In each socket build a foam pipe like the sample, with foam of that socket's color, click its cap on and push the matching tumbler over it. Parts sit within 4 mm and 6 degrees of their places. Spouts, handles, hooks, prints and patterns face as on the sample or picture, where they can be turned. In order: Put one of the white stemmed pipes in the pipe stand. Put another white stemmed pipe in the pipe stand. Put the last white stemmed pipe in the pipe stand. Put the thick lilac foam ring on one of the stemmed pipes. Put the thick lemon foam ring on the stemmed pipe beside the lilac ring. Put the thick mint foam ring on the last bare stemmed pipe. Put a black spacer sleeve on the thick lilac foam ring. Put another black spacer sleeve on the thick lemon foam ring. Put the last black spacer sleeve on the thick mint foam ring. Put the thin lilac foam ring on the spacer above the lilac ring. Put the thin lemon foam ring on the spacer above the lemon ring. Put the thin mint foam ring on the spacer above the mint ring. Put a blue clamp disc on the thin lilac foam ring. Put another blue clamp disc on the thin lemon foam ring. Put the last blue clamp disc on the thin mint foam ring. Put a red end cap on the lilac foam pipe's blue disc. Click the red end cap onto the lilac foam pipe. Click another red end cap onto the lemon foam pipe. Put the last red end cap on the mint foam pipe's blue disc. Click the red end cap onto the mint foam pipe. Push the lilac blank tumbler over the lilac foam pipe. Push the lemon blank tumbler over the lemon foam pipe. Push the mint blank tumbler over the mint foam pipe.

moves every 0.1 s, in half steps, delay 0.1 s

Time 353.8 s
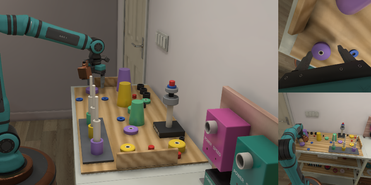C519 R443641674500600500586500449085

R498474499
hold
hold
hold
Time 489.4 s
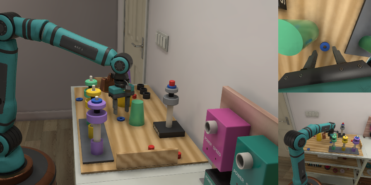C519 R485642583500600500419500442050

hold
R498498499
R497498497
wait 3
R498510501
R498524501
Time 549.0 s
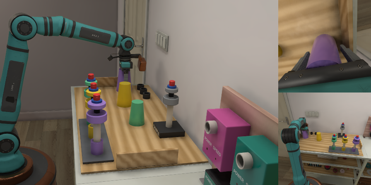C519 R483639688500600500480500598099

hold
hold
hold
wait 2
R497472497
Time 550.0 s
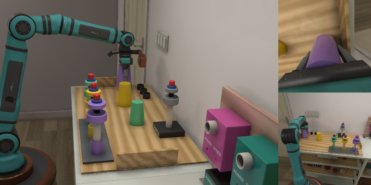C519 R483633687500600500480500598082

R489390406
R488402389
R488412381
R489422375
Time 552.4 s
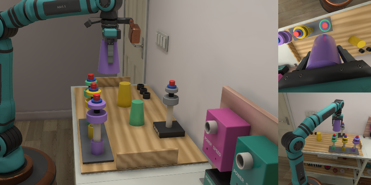C519 R473575561500600500480500598082

R487472354
R487474354
R487478354
R487484354
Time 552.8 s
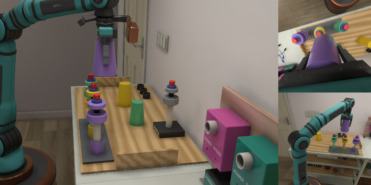C519 R471570537500600500480500598082

R487492354
R486508359
R487522369
R490538401
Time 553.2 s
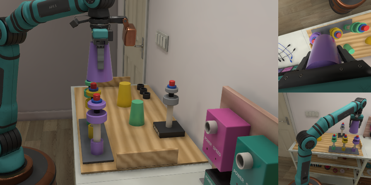C519 R469569517500600500480500598082

R494544439
R497536474
hold
hold
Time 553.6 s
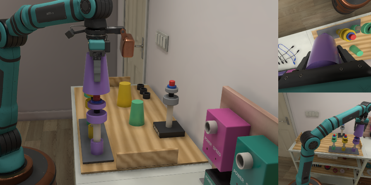C519 R468577503500600500480500598082

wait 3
R499496504
R500496506
R500496508
hold
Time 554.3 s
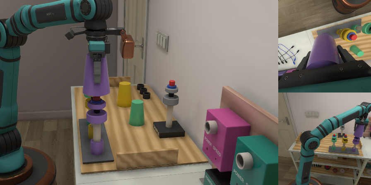C519 R468577503500600500480500598082

hold
hold
R499522502
R499552502
R499594502
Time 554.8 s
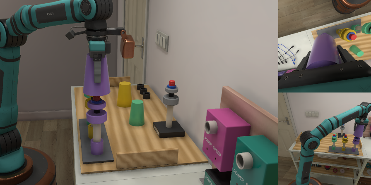C519 R468577504500600500480500598082

R499618502
R499628502
R497620503
R497592503
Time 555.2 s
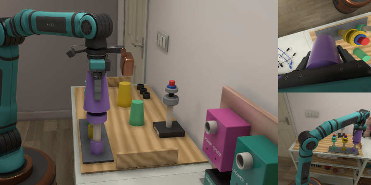C519 R468592504500600500480500598082

R497564503
R499540502
R499526502
R501526502
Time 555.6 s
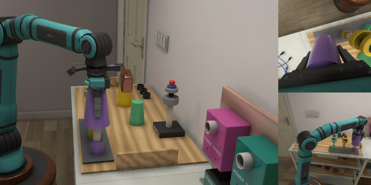C519 R468608504500600500480500598082

R501528502
R499530502
R499528502
R499528502
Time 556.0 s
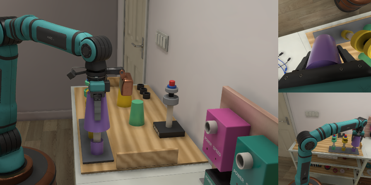C519 R468611504500600500480500598082

hold
R500528500502500501500
hold
R500526500
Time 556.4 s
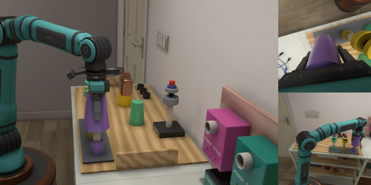C519 R468611504500600499480501598083

hold
R501518502
R501504502
R501498502502500499517
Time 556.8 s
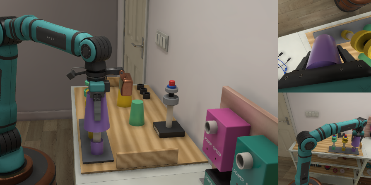C519 R468611504500600500480500598082

R498496501
hold
R497496503500500500500
hold
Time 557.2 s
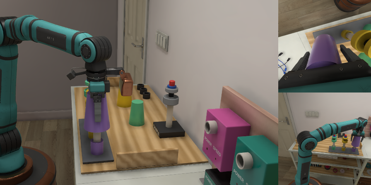C519 R468611504500600500480500598099

hold
hold
hold
R499470502
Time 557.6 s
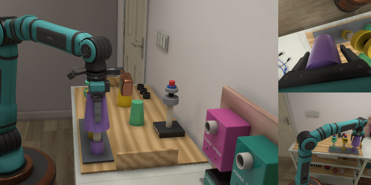C519 R468611504500600500480500598099

R499442502
R499402502
R499376504
R501360510
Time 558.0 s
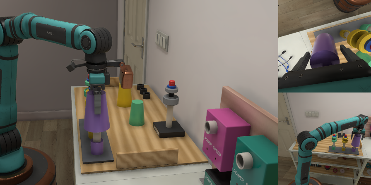C519 R468602504500600500480500598099

R502358524500500500493
R508378558
R511404592
R517440622
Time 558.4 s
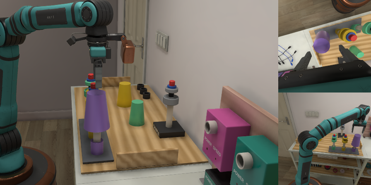C519 R469581508500600500480500598092

R518470640
R519496646
R520514648
R519524646
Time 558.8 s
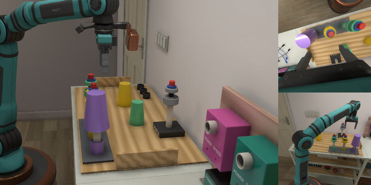C519 R472576530500600500480500598092

R521532644
R520538642
R520542642
R520546640
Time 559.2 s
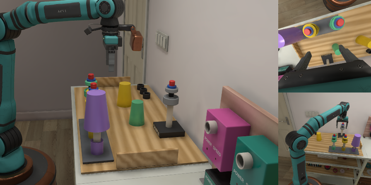C519 R475580550500600500480500598092

R518548640
R517550638
R517550638
R519552638
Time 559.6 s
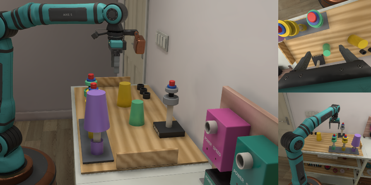C519 R479589575500600500480500598092

R519552638
R519552638
R518552636
R518552636
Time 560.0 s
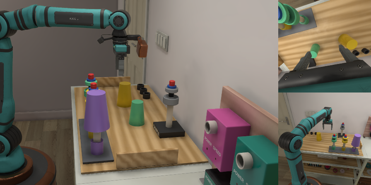C519 R482598598500600500480500598092

R518554634
R518556634
R518556626
R513554602
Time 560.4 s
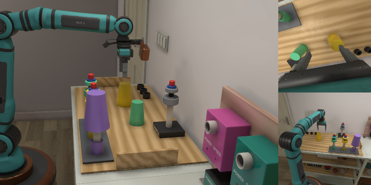C519 R485607619500600500480500598092

R510544574
R503528541
hold
hold
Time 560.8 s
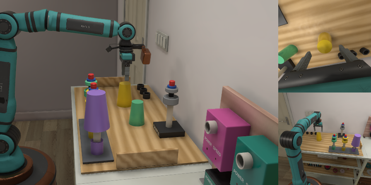C519 R487614631500600500480500598092

hold
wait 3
R498498494
hold
hold
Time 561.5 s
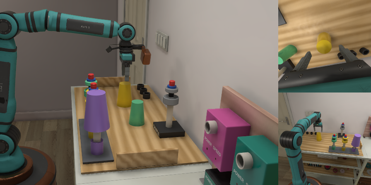C519 R487615631500600500480500598092

hold
hold
R498524499
R498556499
R498596499
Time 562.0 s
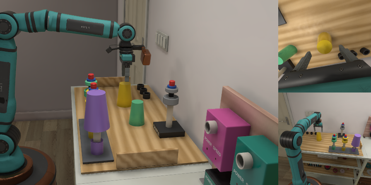C519 R487616631500600500480500598092

R498620499
R496620499
R496604499
R496570499
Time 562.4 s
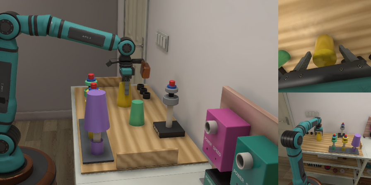C519 R487635631500600500480500598092

R498538499
R498514499
hold
R498500499
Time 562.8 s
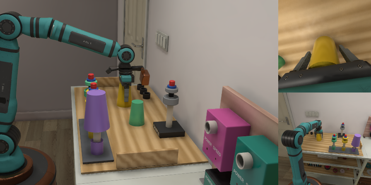C519 R487642631500600500480500598092

R498498499500500500476
hold
hold
hold
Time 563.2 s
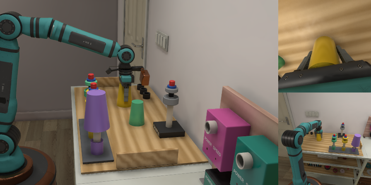C519 R487642631500600500480500598076

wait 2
R497472497500500500490
R496444493
R491408475
R487386454
R481380431
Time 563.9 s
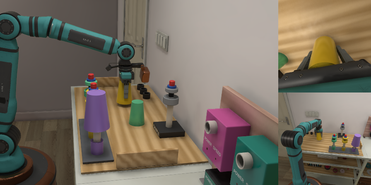C519 R487636630500600500480500598076

R477380417
R472386406
R471392400
R470398396
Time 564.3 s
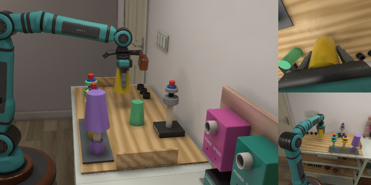C519 R484617618500600501480499598076

R469402392
R468404391
R467406387
R469408386
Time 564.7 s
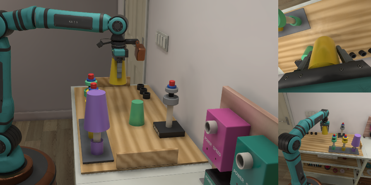C519 R479601601500600501480499598076

R466412385
R466414385
R466414383
R467418380
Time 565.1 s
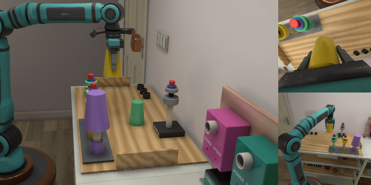C519 R475589585500600501480499598076

R467420378
R466428375
R465434373
R462448369
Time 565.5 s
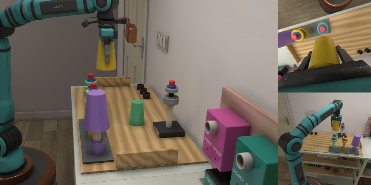C519 R470576566500600501480499598076

R462466367
R465508379
R472546396
R482570432
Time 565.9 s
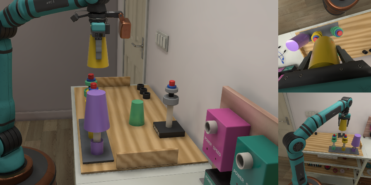C519 R464568545500600501480499598076

R488568464
R495546489
R498522499
hold
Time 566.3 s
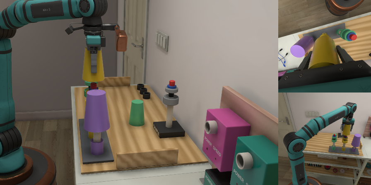C519 R461579534500600500480500598076

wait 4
R499498502
R499498504
hold
hold
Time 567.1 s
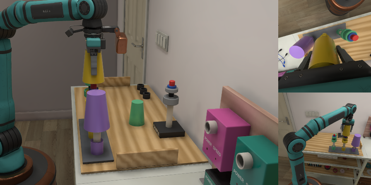C519 R461580534500600500480500598076

hold
hold
R499520502
R499546502
R499584502
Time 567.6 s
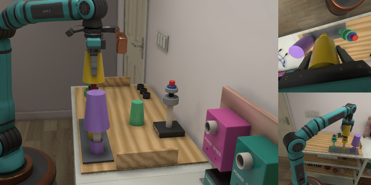C519 R461581534500600500480500598076

R498606501
R498614501
R496608501
R496584501
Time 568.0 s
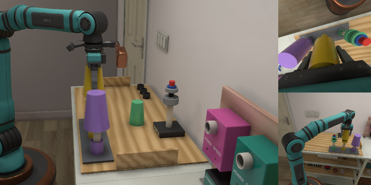C519 R461594534500600500480500598076

R497560503
R499538502
R499526502
R499524502
